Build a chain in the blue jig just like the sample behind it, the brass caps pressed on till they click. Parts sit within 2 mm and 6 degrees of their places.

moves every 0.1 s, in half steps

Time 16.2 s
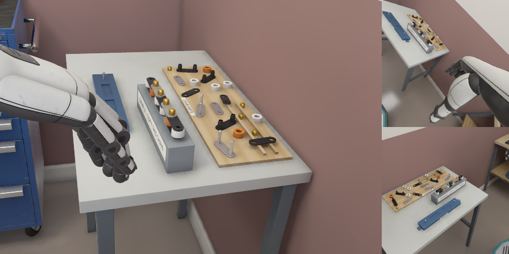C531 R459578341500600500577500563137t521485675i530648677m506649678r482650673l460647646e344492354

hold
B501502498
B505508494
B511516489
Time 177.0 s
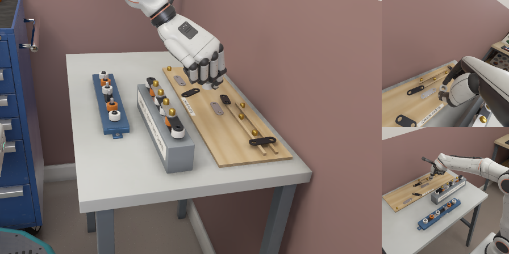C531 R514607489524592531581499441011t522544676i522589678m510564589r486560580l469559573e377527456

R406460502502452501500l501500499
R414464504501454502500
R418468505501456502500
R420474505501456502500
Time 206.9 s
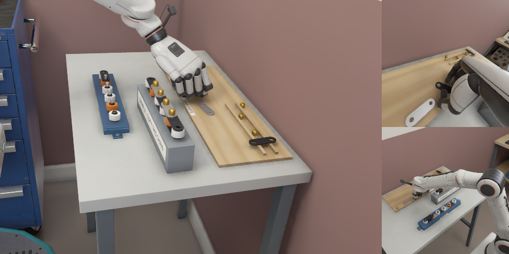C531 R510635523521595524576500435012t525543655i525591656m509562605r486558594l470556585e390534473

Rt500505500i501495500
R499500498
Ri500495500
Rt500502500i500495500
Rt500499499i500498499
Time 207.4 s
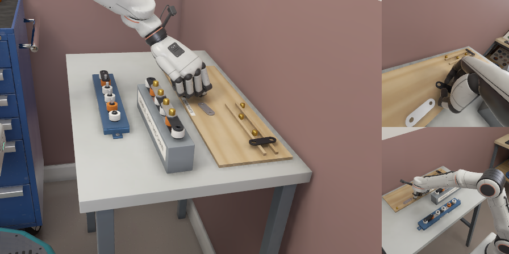C531 R510635523521595524576500435006t525547655i525586657m509562605r486558594l470556585e390534473

Rt500503497i501496497m500500497r500500497l501500497
R498498499t500507496i501493496m500499495r500500496
Ri501493496r500500496l501501496
Rt501510496i501491496m500500495r500500496l501501496
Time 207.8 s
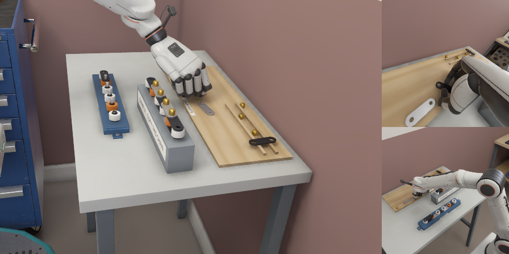C531 R510636523521595524576500435006t524546654i525585656m509561601r486557590l470556581e390534473

Rt501508497i501493497m500500495r500500496
Rt501505498i501495498m500500496r500501496l500501497
Rt501504499i501496499m500500496r500501496l500501497
Rm500500496r500501496l500501497
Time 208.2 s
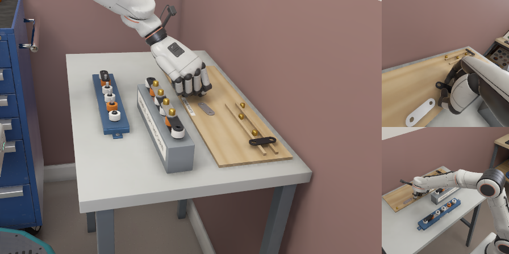C531 R510635523521595524576500435006t525546654i525585657m509561595r486558585l470558577e390534473

R497490497m500501496r499501496l500501497
R493480496500498500500i500496498
R480462490500492500500m500502498r499502498l500501498
R465442484500482500500
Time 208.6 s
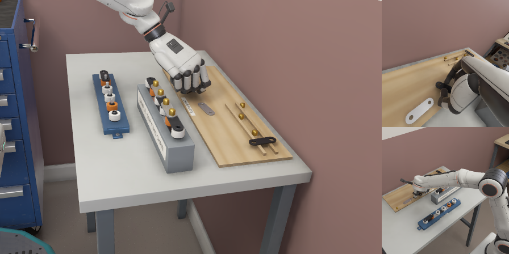C531 R508632523520595524577499437007t525546655i525585657m509562591r486559581l469559574e388532471

R440424476500470500500t500505498
R421420468499462502500t500506497i501495497r500501499
R408430463501456502500t500507497i501494497m500501499
R403442461501452502500t500508496i501492496
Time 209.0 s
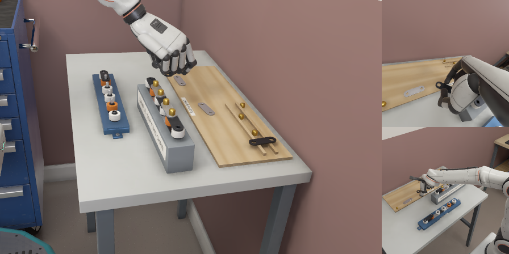C531 R492616517514595528591499459007t525546655i525585657m509564590r486561580l469559573e368525456

R408464463501454502500t501509496r500501499
R420484468501458502500i502491496
R423498471501460502500
R427506472499464502500
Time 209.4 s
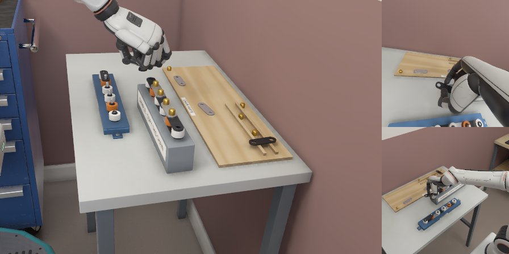C531 R473611510504595531600499491008t525546655i526585657m509564589r486561580l469559573e348525445

R429518472499466502500
R430526475501466504500
R436532477501466502500
R438538477501468502500
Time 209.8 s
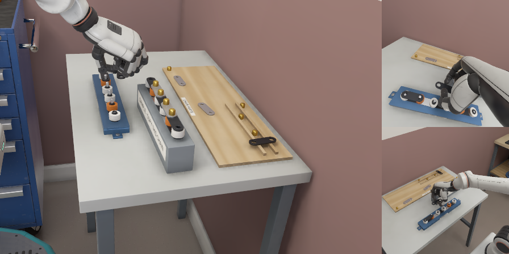C531 R458617505496595531599498516008t525546655i526585657m509564589r486561580l469559573e336527441

R455532484501476502500
R477520492501488502500
R493510496
Rt501508497i501493497l500500499
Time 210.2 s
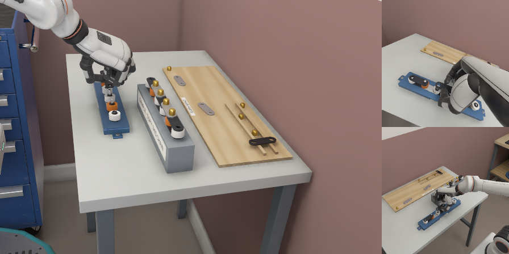C531 R451622502493595531596499527008t525546655i526585657m509564589r486561580l469559573e332528442

R498500499499498502500t500505498i500496498m500500499
Rt500504498m500499500
Rl501500501
Rm500500501r500500501
Rm500500501
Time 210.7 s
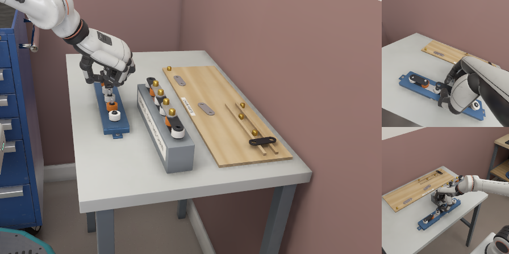C531 R451622503492595530596500528007t524546655i525585657m509564590r486561580l469559573e333528442

hold
R502500501
hold
hold
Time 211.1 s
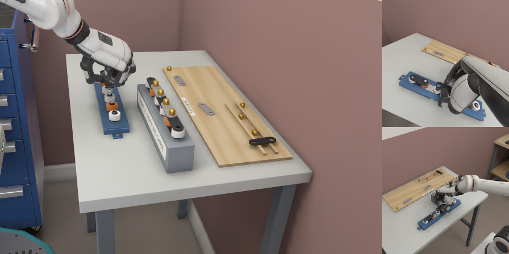C531 R451622503492595530596500528007t524546655i525585657m509564590r486561580l469559573e333528442

hold
hold
R499502498502502499500
R499504498503502497500
R499506498503502497500
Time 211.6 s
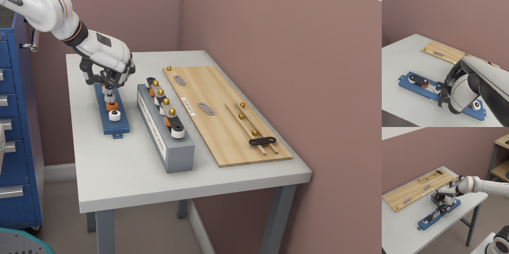C531 R451622503493595532596498527007t524546655i525585657m509564590r486561580l469559573e332528442

R498508499
R500508500
R501508498
R501508498
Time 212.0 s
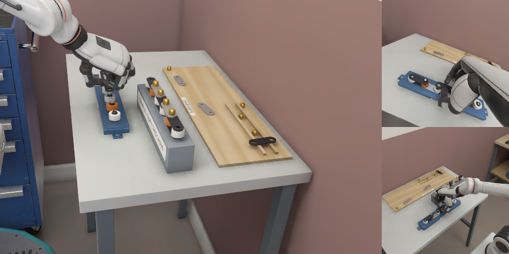C531 R451624503494594532596497526007t524546655i525585657m509564590r486561580l469559573e332528442

R500510500
R500510500
R498508499
R501508498
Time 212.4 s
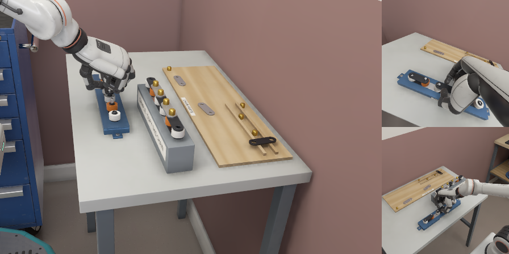C531 R451627503494594532596497526007t524546655i525585657m509564590r486561580l469559573e333527442

R501508498
R497504497
R496502499
R502500501
